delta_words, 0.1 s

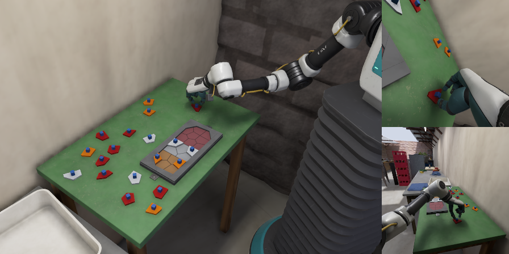R 54 826 1164, 11 94 33, -95 0 32, 11, tips 15 28 124, 15 65 126, 7 44 74, -10 40 67, -21 39 59. Base. Camera 1726, 2 64 77, 100 -3 0

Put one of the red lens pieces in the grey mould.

R down 13 open 1t500500500i500500500m500500500r500500500l500500500 B500500500
